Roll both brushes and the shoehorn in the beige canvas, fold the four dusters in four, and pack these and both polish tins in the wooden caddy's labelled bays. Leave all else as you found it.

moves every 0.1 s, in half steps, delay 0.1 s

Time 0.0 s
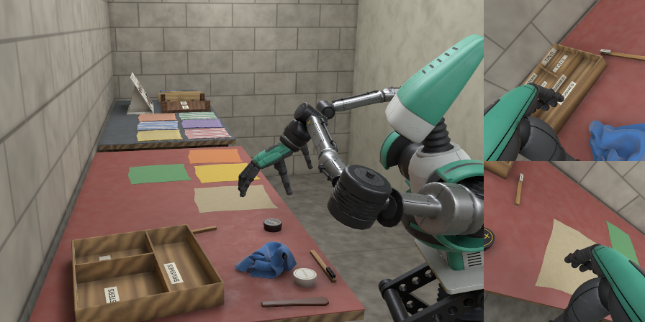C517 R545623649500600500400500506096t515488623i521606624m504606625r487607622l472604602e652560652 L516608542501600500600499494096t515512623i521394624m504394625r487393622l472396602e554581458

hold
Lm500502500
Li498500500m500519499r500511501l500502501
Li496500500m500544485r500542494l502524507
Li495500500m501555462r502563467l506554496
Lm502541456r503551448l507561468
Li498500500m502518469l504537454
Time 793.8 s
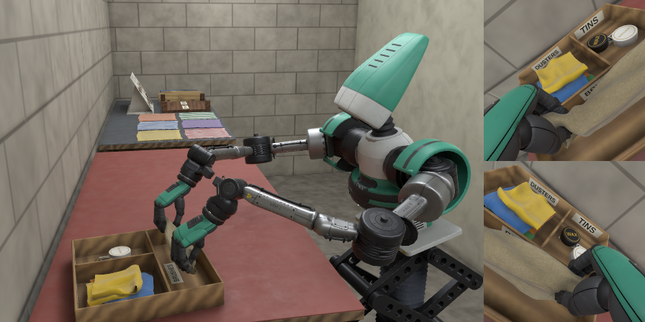C517 R451644555504599491409500459001t514541624i521557626m504556626r487549622l472551609e513608644 L468644511498599510598500521000t515453622i521442626m504447624r488449622l473447609e571611479

R500510500 L502510500
R502510500 L502510500
R502510500 L500510500
R500510500 L500510500
R500510500 L500510500
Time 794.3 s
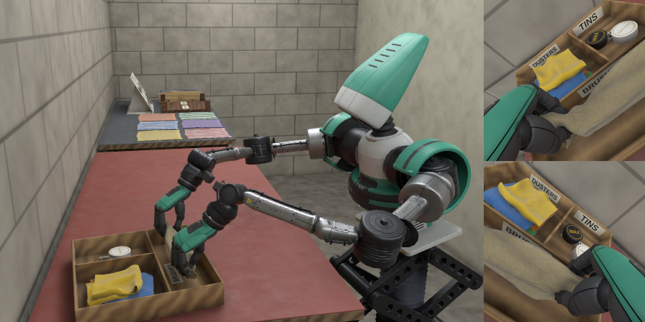C517 R451647555504599491409500459001t514541624i521557626m504556626r487549622l472551609e513608644 L468647511498599510598500521000t515453622i521442626m504447624r488449622l473447609e572613479

R500510500 L500510500
R500510500 L500510500
R502510500 L502510502
R502510500 L502510502
R502510500 L502510500
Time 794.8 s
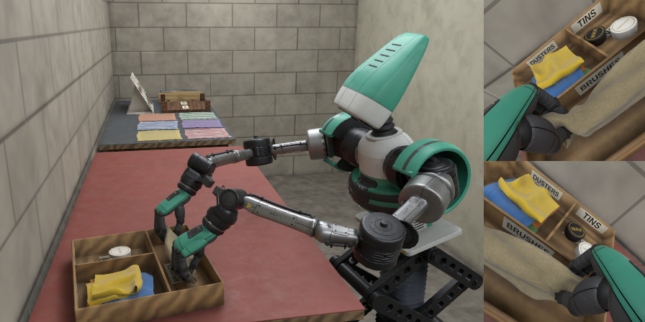C517 R451650555504599491409500459001t514541624i521557626m504556626r487549622l472551609e514610644 L468650511498599510598500521000t515453622i521442626m504447624r488449622l473447609e572614480

R502510500 L502510500
R502508500 L502508500e502496498
R502508500 L502508500
R502508500 L502506500
R502510500 L504510501
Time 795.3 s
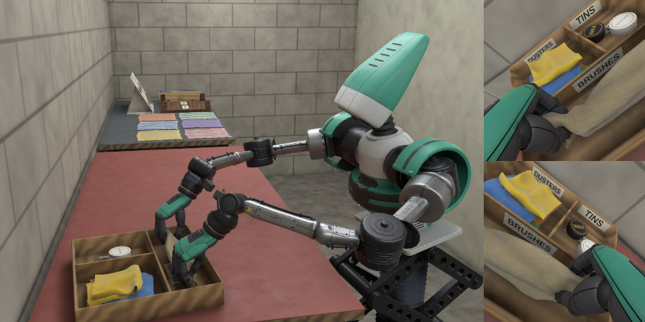C517 R451653556504599491409500459001t514541624i521557626m504556626r487549622l472551609e514611644 L468653511498599510598500521000t515453622i521442626m504447624r488449622l473447609e573614479

R502508500 L502508500
R504508501 L502508502
R504508501 L502506502
R504506501 L504506503
R504506501 L504508501
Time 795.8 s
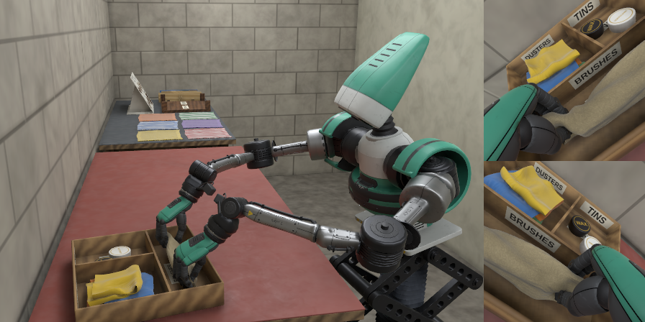C517 R452655556504599491409500459001t514541624i521557626m504556626r487549622l472551609e514612645 L469655511498599510598500521000t515453622i521442626m504447624r488449622l473447609e573615479

R504508501 L504508501
R504508501i500490496 L504508503
R504506501 L504508503
R504506501 L504506503
Rt502514495 L504504503
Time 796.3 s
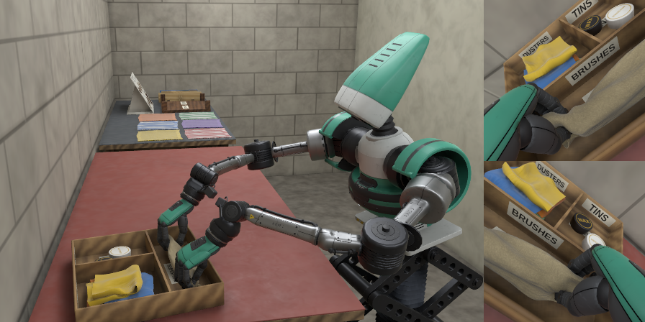C517 R453657556504599491409500459001t514541624i521556626m504556626r487549622l472551609e515613646 L469657512498599510598500521000t515453622i521442626m504447624r488449622l473447609e574617479

R502502500
R502502500 L502502500
hold
hold
hold
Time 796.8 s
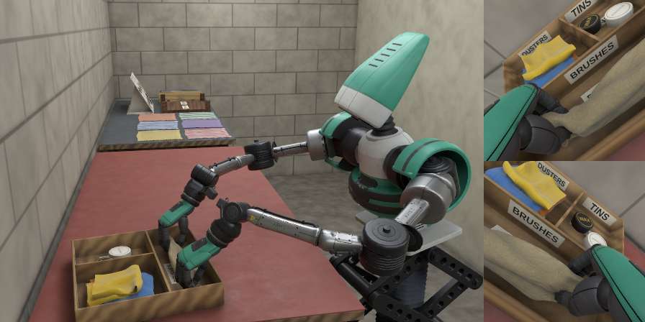C517 R453658556504599491409500459001t514541624i521557626m504557626r487549622l472551609e515613646 L470658512498599510598500521000t515453622i521442626m504447624r488449622l473447609e574617479

Ri499490497
Rt502510496i499492497m500495497r500501500l500501500 Lt503483492i499515494m500503498r500499500l499498500
Rt501502499i499497499m500498499r500506500l500505500 Lt501497498i500508497m500499500r500496500l499495500
Rt501496500i500501499m500501499r500508500l499507500 Lt500509502i500501499m500495501r500493500l500495500
Rt501495500i500502499m500502499r500508500l501506500 Lt500512503i500500499m500494502l500494500
Rt501495500r500505500l500506500 Lt500512503i500499500m500495502r500496500
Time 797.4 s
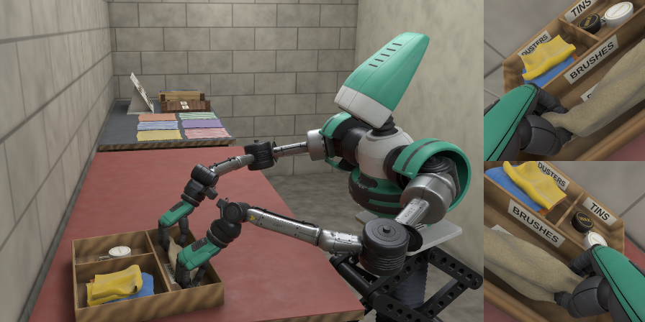C517 R453658556504599491409500459005t515537624i521558625m504557625r487556622l472557609e515613646 L470658512498599510598500521002t515460623i521443625m504443625r488443622l472442609e574617479

Rm500502500r500503500 Lt500509502m500497501r500497500l500496500
Rt500495500i500504500m500504500r500505500l500506500 Lt500506501i500496501m500496500r500495500l500495500
Lt500503499
L500500500i500497500
hold
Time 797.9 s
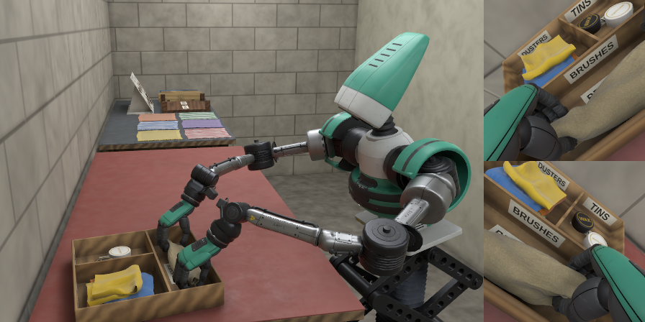C517 R453658556504599491409500459016t515531624i521562625m504562625r487563622l472564609e515613646 L470658512498599510598500521016t515469624i521438626m504438625r488437622l472436609e574617479

hold
Rt500498500i500503500m500503500r500503500l500503500 Lt500502501i500498500m500498500r500498500l500498500
Rt500496500i500504500m500504500r500504500l500504500 Lt500504501i500496500m500496500r500496500l500496500
hold
hold
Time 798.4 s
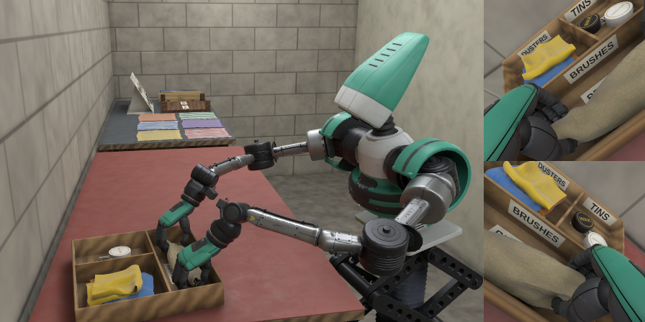C517 R453658556504599491409500459023t515528624i521566625m504565625r487566622l472568609e515613646 L470658512498599510598500521023t515472625i521435625m504435625r488434622l472432609e574617479

Rt500498500i500502500m500503500r500502500l500502500
Rt500496500i500504500m500505500r500504500l500504500 Lt500504500i500496500m500495500r500496500l500495500
Rl500504500
hold
Lm500499500
hold
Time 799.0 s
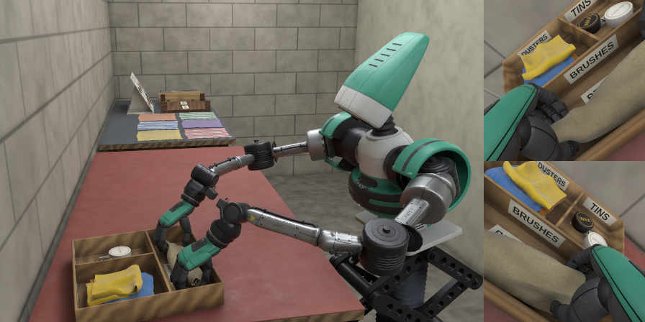C517 R453658556504599491409500459032t515524624i521570625m504571625r487571622l472573609e515613646 L470658512498599510598500521032t515476625i521430625m504429626r488429622l472427609e574617479

Rt500497500i500503500m500502500r500503500l500503500
Rt500496500i500504500m500504500r500504500l500504500 Lt500504500i500496500m500496500r500496500l500496500
hold
Rr500502500
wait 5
R500498500 L500498500
R500496502 L500496498
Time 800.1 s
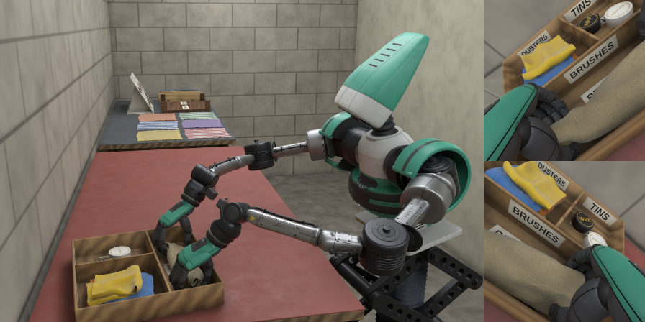C517 R453658556504599491409500459040t515520624i521574625m504575625r487575622l472576609e515613646 L470658512498599510598500521039t514480625i521426625m504425626r488425622l472423609e574617479

R499494504 L501494496
R497492504 L501492496
R497490504 L500490498
R500490502 L500488498
R500488502 L502486498
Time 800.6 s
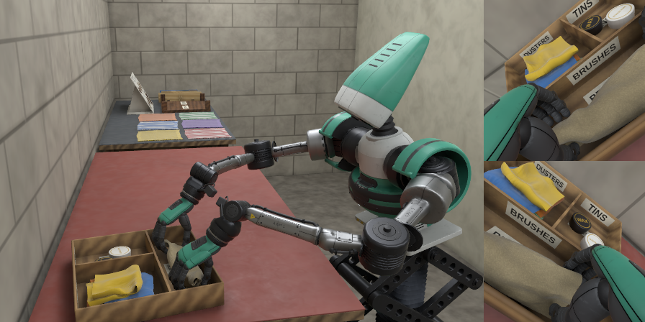C517 R452656557504599491409500459040t515520624i521574625m504575625r487575622l472576609e515612646 L470656511498599510598500521039t514480625i521426625m504425626r488425622l472423609e574616478

R500486502 L502486498
R500484502 L501484496
R500482502 L500482498
R498480502 L500482498
R500480502 L500482498
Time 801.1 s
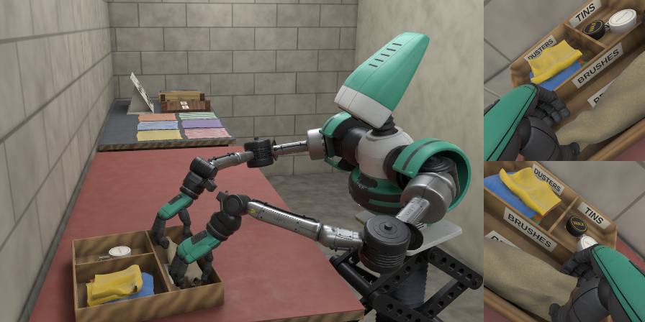C517 R452652557504599491409500459040t515520624i521574625m504575625r487575622l472576609e514611646 L470652510498599510598500521039t514480625i521426625m504425626r488425622l472423609e574615478

R500480502 L500480498
R500480502 L502478498
R502478502 L502476498
R502474502 L502476498
R501470504 L502472498
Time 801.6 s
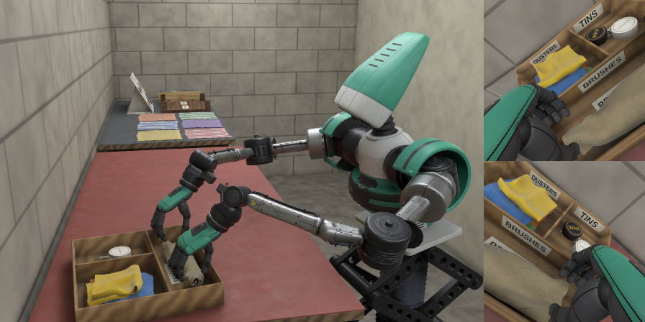C517 R452646558504599491409500459040t515520624i521574625m504575625r487575622l472576609e514609647 L470646510498599510598500521039t514480625i521426625m504425626r488425622l472423609e574613478

R501468504 L504468499
R503466505e497480504 L504464499
R503464505 L505464497e499480496
R503464507 L507464497
R503466505 L507466497
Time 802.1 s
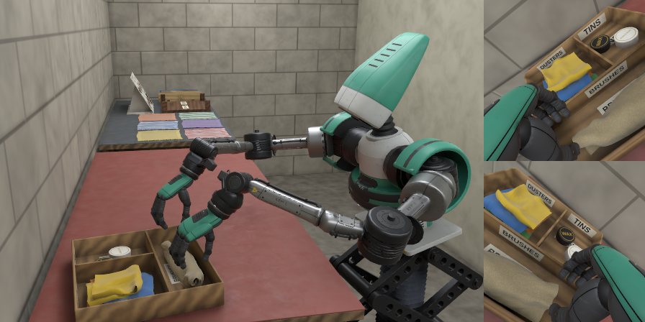C517 R452637559504599491409500459040t515520624i521574625m504575625r487575622l472576609e514604648 L471637509498599510598500521039t514480625i521426625m504425626r488425622l472423609e574608477

R503470505 L504470499
R503474505 L504474499
R502480502 L504480501
R502486502 L502486498
hold
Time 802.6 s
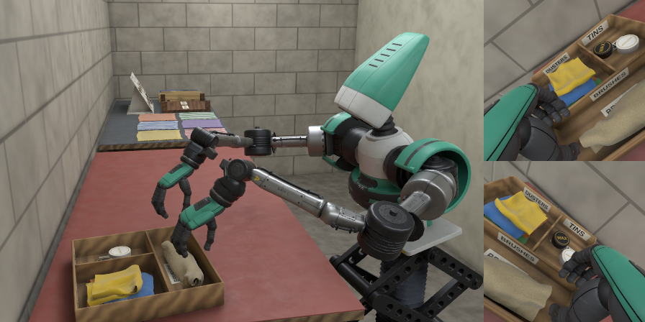C517 R453631560504599491409500459040t515520624i521574625m504575625r487575622l472576609e513602648 L472631509498599510598500521039t514480625i521426625m504425626r488425622l472423609e573606477

R500498500
hold
hold
R504498503t500497500i500502500m500502500r500502500l500502500 L504496501t501501500
R507496506t500496500i500503500m500503500r500503500l500504500 L508494502500498500500t501502500i500498500m500499500r500498500l500499500
R512492511502502500500t500494500i500506500m500505500r500506500l500506500 L514492501t500507500i500494500m500494500r500494500l500494500
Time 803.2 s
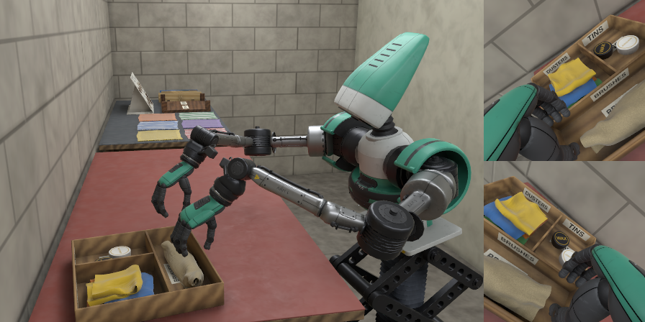C517 R453630560504599491409500459042t514519624i521575625m504576625r487576622l472577609e513602648 L473630509498599510598500521040t515480625i521426625m504425626r488425622l472423609e574606476

R515490515t501497500i500503500m500502500r500503500l500503500 L522490502498498500500t500502500i500498500m500499500r500498500l500498500
R519486518502502500500t501494500i500506500m500506500r500506500l501504500 L526488501498496500500t500506500i500494500m500495500r500494500l500495500
R522484521502502500500t500498500i500502500m500502500r500502500l500502500 L531486500498494500500t500501500i500498500m500499500r500499500l501499500
R526484524502504500500t500493500i500507500m500507500r500506500l501504501 L535484501496494499500t500507500i500493500m500493500r500493500l501494500
R528484524502504500500t500498500i500502500m500502500r500502500l500502500 L536484501496496497500t500501500i500499500m500498500r500499500l500499500
